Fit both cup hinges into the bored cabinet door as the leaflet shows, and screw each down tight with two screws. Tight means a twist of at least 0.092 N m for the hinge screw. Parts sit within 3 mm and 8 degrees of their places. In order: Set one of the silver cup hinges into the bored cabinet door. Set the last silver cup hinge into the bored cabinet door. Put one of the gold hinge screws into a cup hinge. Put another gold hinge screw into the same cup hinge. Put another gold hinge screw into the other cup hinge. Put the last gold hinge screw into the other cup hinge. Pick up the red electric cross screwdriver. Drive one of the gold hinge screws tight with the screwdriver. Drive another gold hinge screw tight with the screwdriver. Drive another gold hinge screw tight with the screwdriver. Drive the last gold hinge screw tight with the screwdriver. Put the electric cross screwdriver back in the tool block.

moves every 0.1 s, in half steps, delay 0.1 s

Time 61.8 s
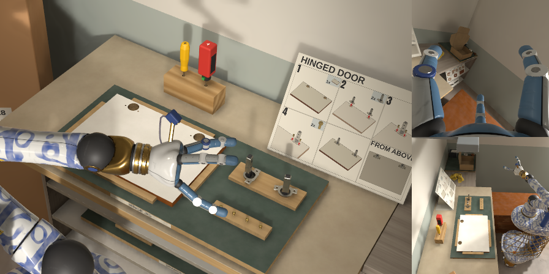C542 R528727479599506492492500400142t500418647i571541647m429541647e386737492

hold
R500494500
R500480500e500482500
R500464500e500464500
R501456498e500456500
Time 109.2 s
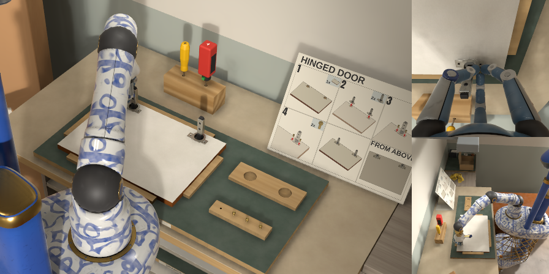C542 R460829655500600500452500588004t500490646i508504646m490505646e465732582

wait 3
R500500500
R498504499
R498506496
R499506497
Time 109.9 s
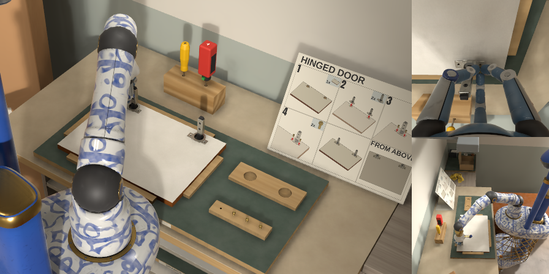C542 R459830654500600500452500588004t500490646i508504646m490505646e465732582

R500504500
R500504500
R500504500
R501504498
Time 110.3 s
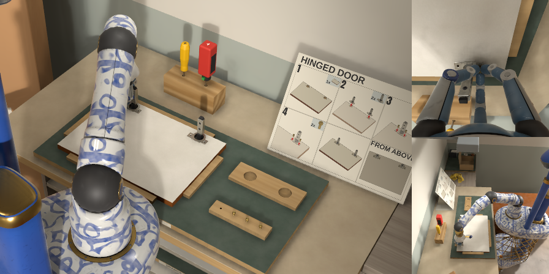C542 R459831654500600500452500588004t500490646i508504646m490505646e465732582

hold
R500502500t500506497i493497496m507495496
R500502500
R500504500
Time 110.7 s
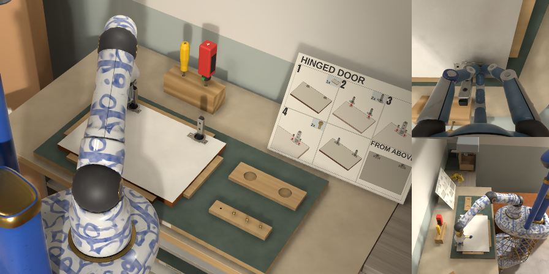C542 R459832654500600500452500588004t500490646i508505646m490505646e465732582

hold
R500500500
hold
hold
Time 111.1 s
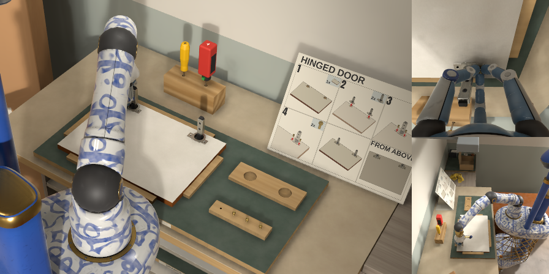C542 R459832654500600500452500588004t500490646i508505646m490505646e465732582

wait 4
R500498500
Ri493496496m508497496
R500498500
hold
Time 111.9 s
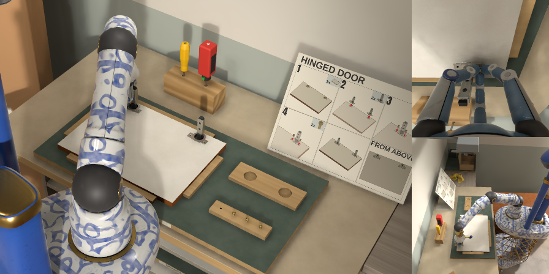C542 R459832654500600500452500588004t500490646i508505646m490505646e465732582

R500496500
hold
hold
R500498500
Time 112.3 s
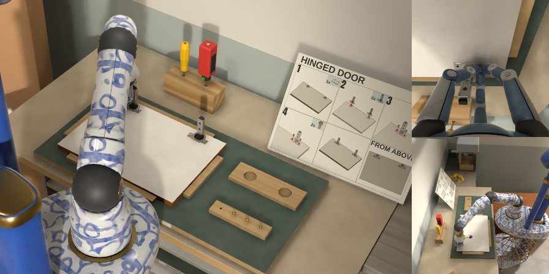C542 R459831654500600500452500588004t500490646i509505646m490506646e465732582

R501496498
R501496498
hold
hold
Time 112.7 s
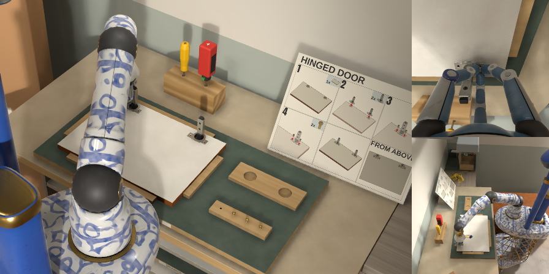C542 R459831654500600500452500588004t500490646i509505646m491506646e465732582

hold
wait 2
R498502499
hold
hold
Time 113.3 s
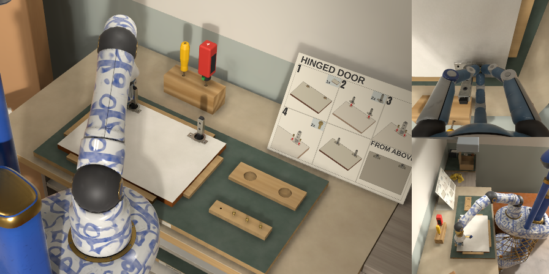C542 R459831654500600500452500588004t500490646i509505646m491506646e465732582

R502502501
hold
R500502500
R499502497
R501502498
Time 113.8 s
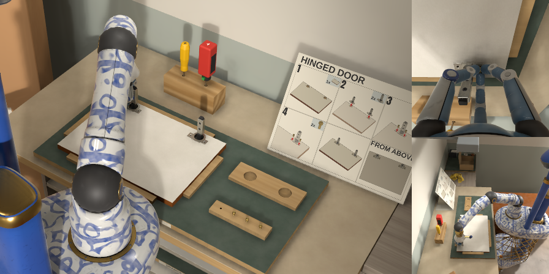C542 R459832654500600500452500588004t500490646i509505646m491506646e465732582

R500502500
R500504500
hold
R500498500
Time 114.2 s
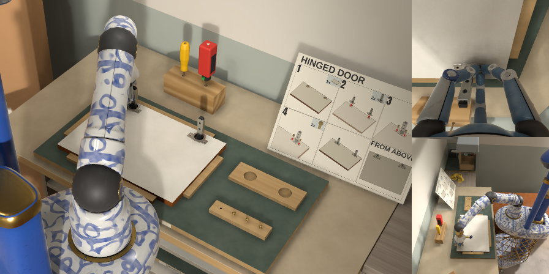C542 R459832654500600500452500588004t500490646i509505646m491506646e465732582

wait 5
Rt500505497i494498497m505497497
Rt500502499i498499499m502499499
Rt500499500i501500500m499500500
Rt500499500i501501500m499501500
Rt500498500i502501500m499501500
Rt500498500i502501500m498501500
Rt500497500i503502500m497502500
R500500500t500497500i503502500m498501500
hold
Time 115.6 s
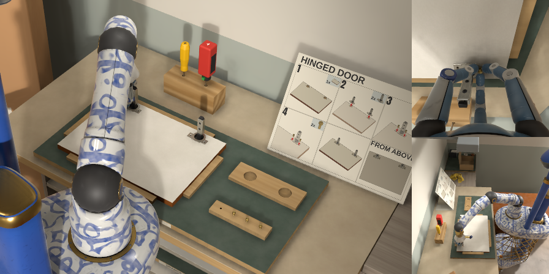C542 R459832654500600500452500588013t500485647i513507647m487508646e465732582

hold
R500498500t500498500i502501500m498501500
R500490500i501501500
R498480496
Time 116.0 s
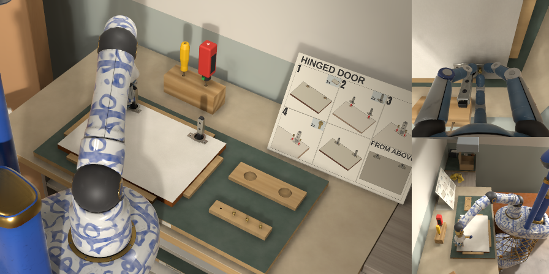C542 R459831654500600500452500588018t500483647i515508647m485508646e465732582

R489472484
R478470470
R464476451
R460484434502500501500
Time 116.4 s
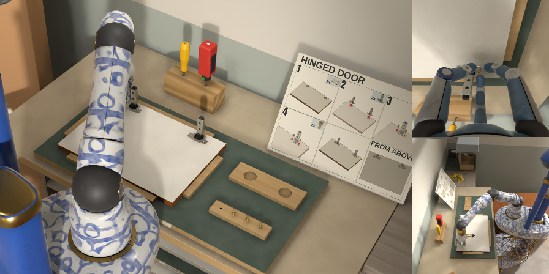C542 R453826646500600501452499588018t500483647i515508647m485509646e463724577

R493488419510500499500
R536488410518500497500
R565486408523500497500
R577488411524500496500
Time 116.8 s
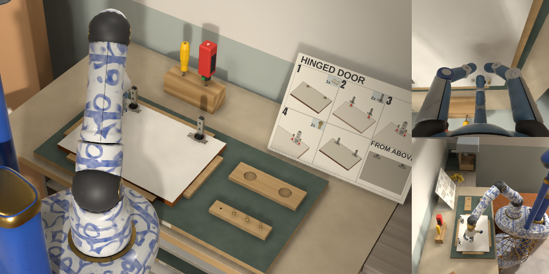C542 R462823627502599516452487587018t500483647i515508647m485509646e465707561

R581492411524500496500
R582494414521500496500
R584496415512500496500
R583498417500500496500
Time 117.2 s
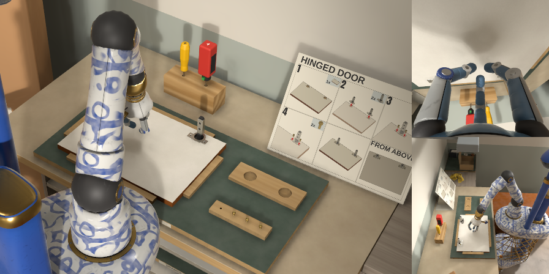C542 R478822611505595529452476584018t500483647i515508647m485509646e470697544

R582500418491502495500
R582502418490502494500
R582504418490502494500
R582506418487502494500
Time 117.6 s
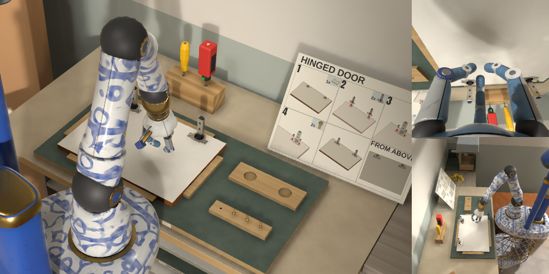C542 R496822592509597524452483586018t500483647i515508647m485509646e476694534

R582508418487500494500
R583508420487500494500
R583510420487502499500
R583512420485502505500
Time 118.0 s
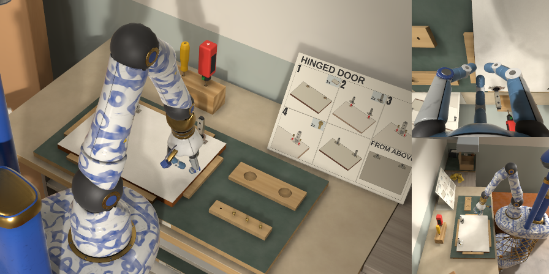C542 R514824574511598516452492587018t500483647i515508647m485509646e483694528

R584514422485500510500
R580514425487500511500
R569514432488500509500
R558514442489500507500
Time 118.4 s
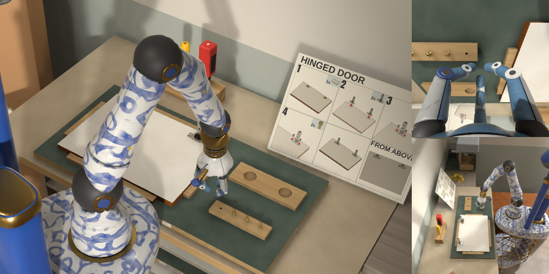C542 R533828556503600505452497588018t500483647i515508647m485509646e495698523

R548512454491500504500
R538508464493500503500
R524504475495500501500
R515504486497502501500
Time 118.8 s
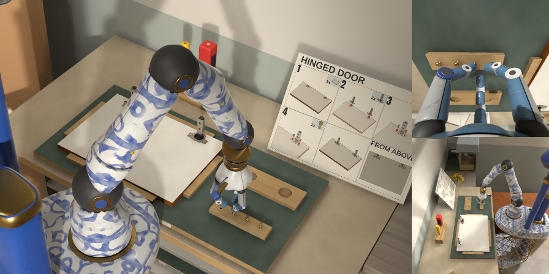C542 R540830549500600501452499588018t500483647i515508647m485509646e501700521

R506502494497502501500
hold
hold
R502500501
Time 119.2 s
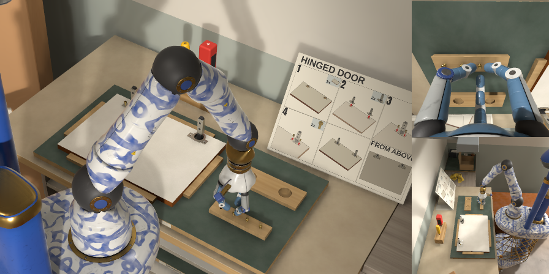C542 R541830548500600500453500588018t500483647i515508647m485509646e502701521

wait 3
R500502500
R501506498
R501508498
R500510500
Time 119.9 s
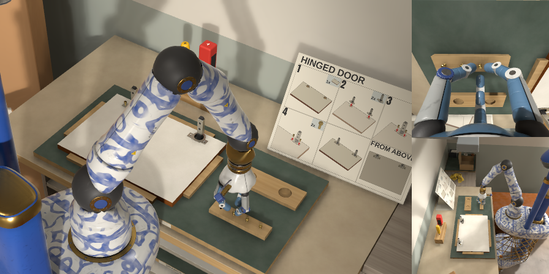C542 R541831548500600500453500588018t500483647i515508647m485509646e503702522

R500510500
R500510500
R500508500
R500508500
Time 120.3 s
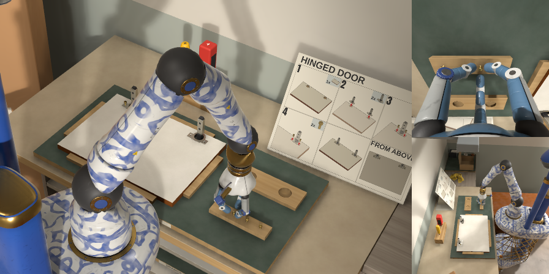C542 R541833548500600500453500588018t500483647i515508647m485509646e504703522

R500506500
R500504500
R500504500
hold
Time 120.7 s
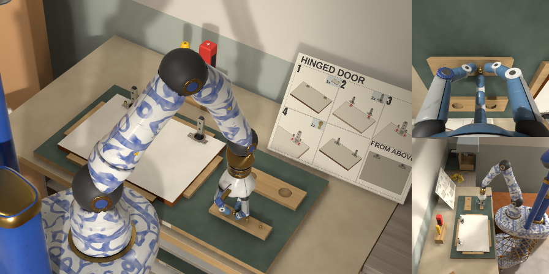C542 R541835548500600500453500588018t500483647i515508647m485509646e505703523

R500502500
R500502500
R500502500
R500500500
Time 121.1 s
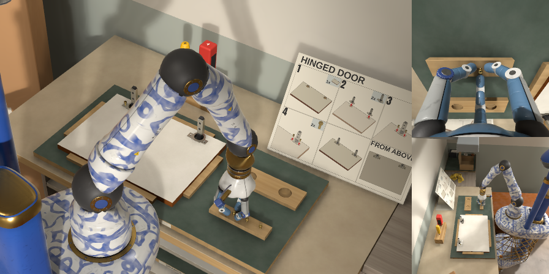C542 R541835548500600500453500588018t500483647i514508647m485508646e506704523

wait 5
Rt500502500i498499500m502499500
Rt500505500i496498500m504498500
hold
Rt500505500i496497500m504498500
Rt500505500i495497500m504498500
Rt500505500i495497499m504498500
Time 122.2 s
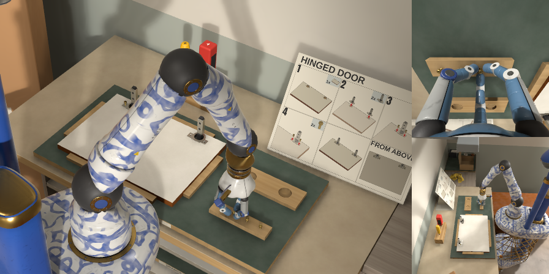C542 R541835548500600500453500588008t500490647i511506647m490506647e505703523

Rt500503500i494497499m504497500
Rt500503498i494497496m504498497
Rt500506496i490495494m508495494
Ri490495494
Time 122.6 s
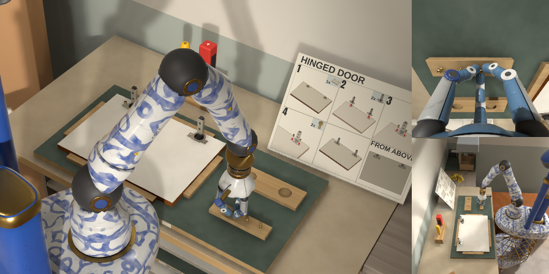C542 R541835548500600500453500588004t500491647i510505647m490505646e506704523

Rt500504498i494497497m506497497
hold
hold
R500496500
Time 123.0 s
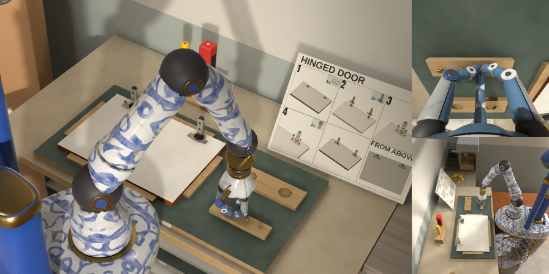C542 R541835548500600500453500588005t500491646i510505647m490505646e506703523

R500490500
R500486500
R499482502
R497476505
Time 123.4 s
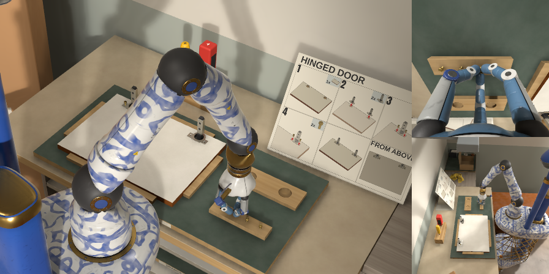C542 R541832548500600500453500588005t500491646i510505647m490505646e503702522

R492470509
R476472525
R459476541
R444480558
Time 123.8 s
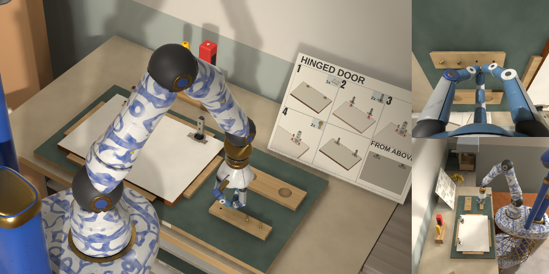C542 R537827552500600500453500588005t500491646i510505647m490505646e497699523

R432484571
R424486580
R418488586
R414490588t500505497i493497496m508497496
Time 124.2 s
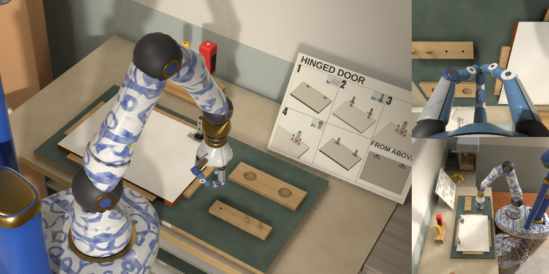C542 R519823571501600500453501588005t500491646i510505647m490505646e489697530

R414492588t500506497i492497496m509496495
R416494589
R414498588
R414500588i491496496
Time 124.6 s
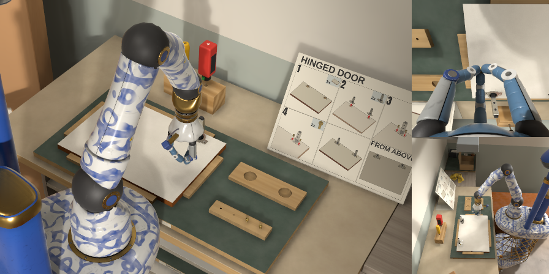C542 R503822588501600500453501588004t500492646i510505647m491505646e484698539

R416502589
R416504589
R414506588
R414510588
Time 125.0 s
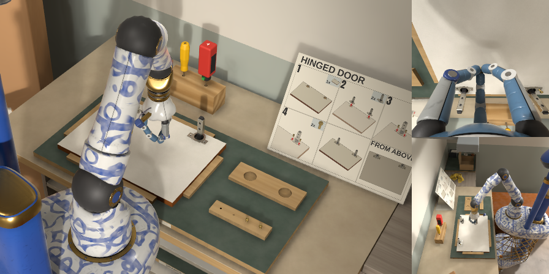C542 R481822610500600499453501588004t500492646i510505647m491505646e479704552

R418512590
R426514591
R440516592
R475518588
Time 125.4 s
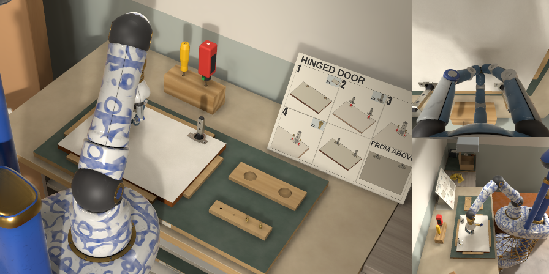C542 R465825631500600499453501588004t500492646i510505647m491505646e473714567

R513516580
R527514563
R527512549
R522506534
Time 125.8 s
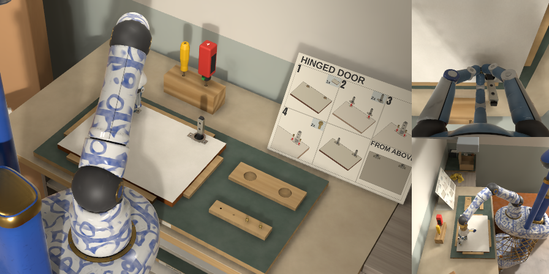C542 R468829645500600499453500588004t500492646i510505647m491505646e475725576

R514504520t500503498i493497496m506498497
R507502509
hold
Ri494497497
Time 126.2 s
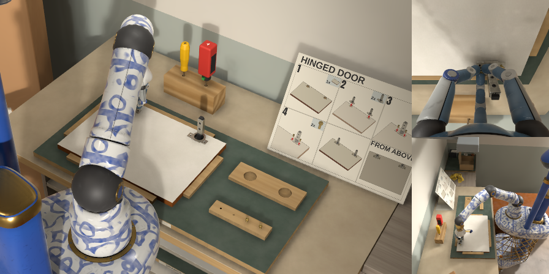C542 R469829648500600500453500588005t500491646i510505647m491506646e475727577

hold
hold
hold
hold
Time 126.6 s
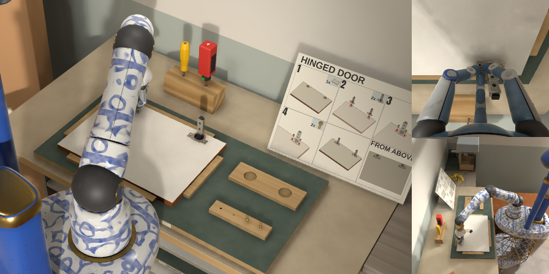C542 R469829648500600500453500588005t500491646i510505647m491506646e475727577

R502500501
R503504499
R501506498
R501506498
R500506500
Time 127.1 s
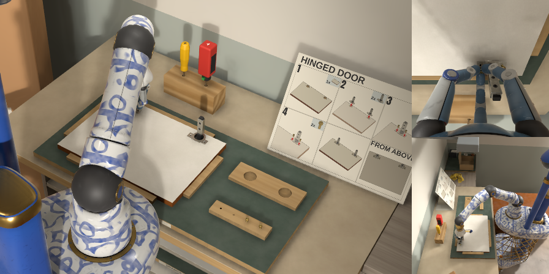C542 R470830648500600500453500588005t500491646i510505647m491506646e475727577

R500506500
R500504500
R501504498
Rt500503499i493498497m506496497
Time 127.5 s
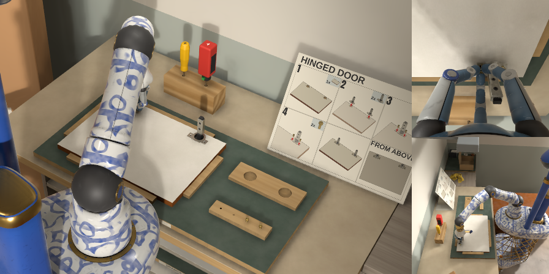C542 R470832648500600500453500588005t500491646i510505647m491506646e475728578

R500502500
R500502500
R500504500
R500500500
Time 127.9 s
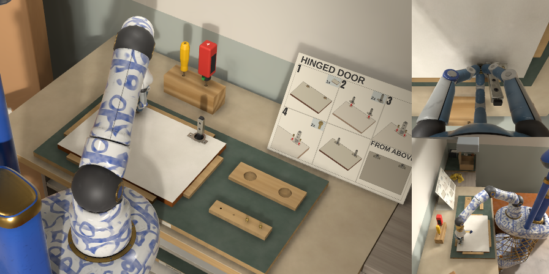C542 R470832648500600500453500588005t500491646i510505647m491505646e475728578

R500498500
hold
hold
hold
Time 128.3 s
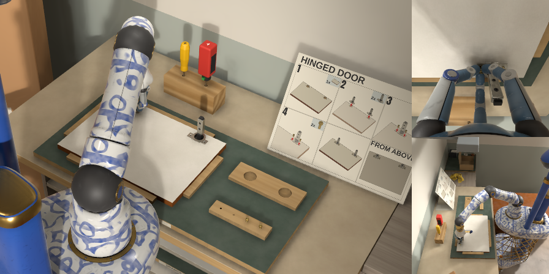C542 R470832648500600500453500588005t500491646i510506647m491505646e475728578

hold
hold
R500498500
hold
R500498500i494496496m506498497
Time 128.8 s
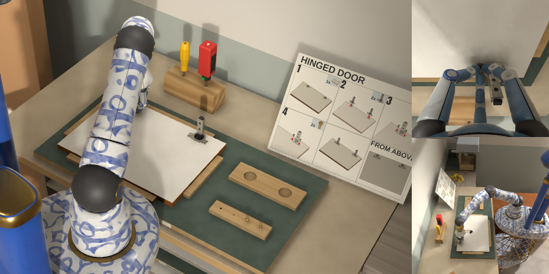C542 R470831648500600500453500588005t500491646i510506647m490505646e475728578

R500496500
hold
hold
R501498498
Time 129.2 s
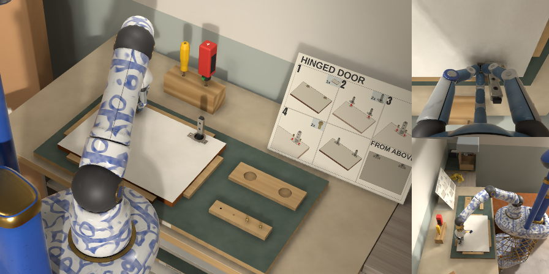C542 R470831648500600500453500588005t500491646i510505646m491505646e475728578

R501496498
R500496500
hold
hold
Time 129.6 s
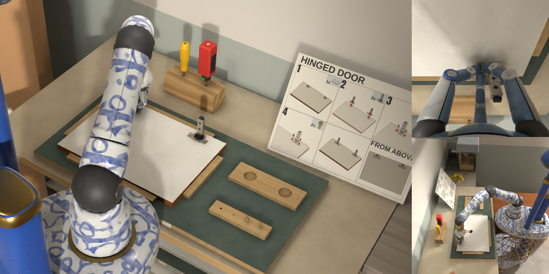C542 R470830648500600500453500588005t500491646i510505646m491505646e475727578

Ri494498498
hold
hold
hold
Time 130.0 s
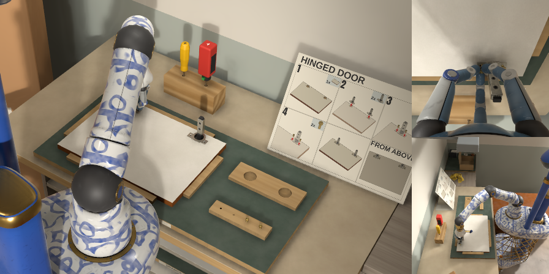C542 R470830648500600500453500588005t500491646i510505647m491505646e475727578

R499500497
R498502496
R499504497
R500504500
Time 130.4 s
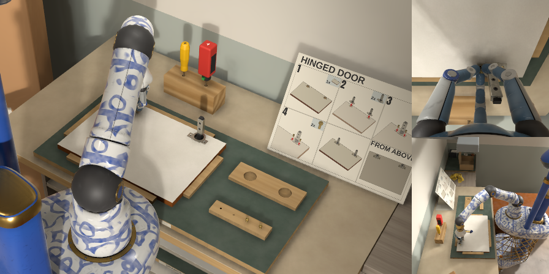C542 R469831647500600500453500588005t500491646i510505647m491505646e475727577

R500504500
hold
R500502500
R500502500
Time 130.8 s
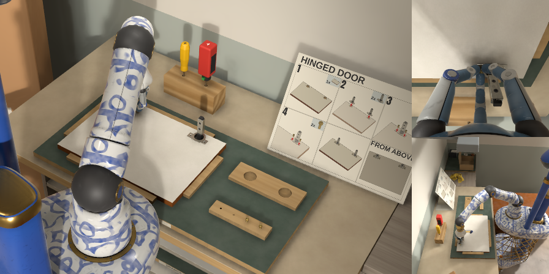C542 R469832647500600500453500588005t500491646i510505647m491505646e475727578

R500502500
R500502500
R500504500
Rt499504498i493497496
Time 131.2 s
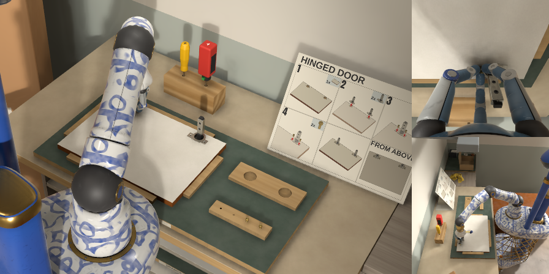C542 R469833647500600500453500588005t500491646i510505647m491505646e475728578

R501502498
R500500500
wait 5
Rt500502499i497499499m504498498
Rt500501500i499500500m501500500
Rt500499500i501500500m499500500
Rt500498500i501501500m499501500
Ri502501500m498501500
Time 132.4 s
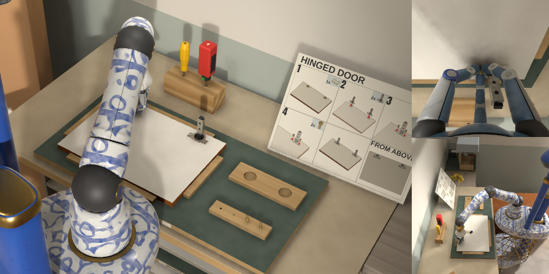C542 R469833647500600500453500588009t500489647i511505647m488506647e475728578

Rt500497500i503502500m498502500
Rt500497500m497502500
Rt500497500m499501500
Rt500498500i501501500
Rt500498500i501501500
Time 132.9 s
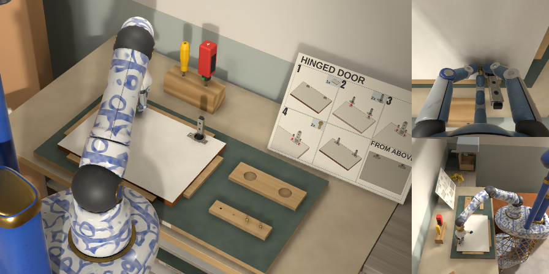C542 R469833647500600500453500588015t500485647i513507647m486508647e475728578

R501494498t500498500i502502500m499501500
R501484498t500498500
R495476490i501501500
R488472474
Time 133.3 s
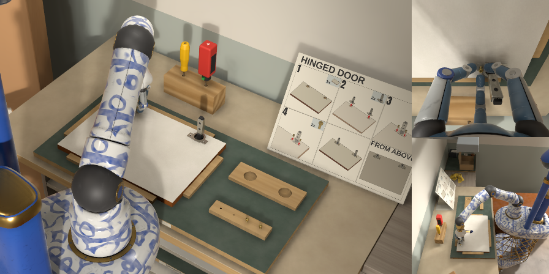C542 R469830647500600500453500588018t500483647i515509647m485509647e475726577

R478472454
R470480433
R485486416504500498500
R526486406512500496500
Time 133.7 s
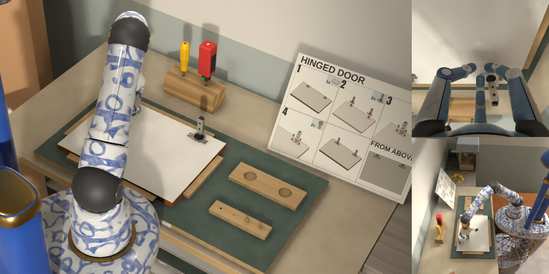C542 R465825633501600502453498588018t500483647i515509647m485509647e473714567

R562486402520500494500
R580488406525500494500
R583490408525500494500
R585494409521500492500
